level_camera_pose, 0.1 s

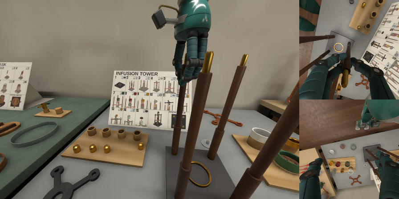R 329 -90 -37, 0 100 0, -96 0 27, 126, tips 0 -75 146, 12 74 147, -12 74 147. L 86 50 253, 0 100 -2, -22 2 97, 0, tips 0 10 145, 12 -13 147, -12 0 141. Base. Head 15 23. Camera 1074, 0 39 92, 100 0 0
R582478241500600500404500527126t500500500i500500500m500500500 L521512313500600498478502597000t500500500i500500500m500500500 B500500500 E500500

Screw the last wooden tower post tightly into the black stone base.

R582477241 L521513313500600500528500596000t500492497i500518492
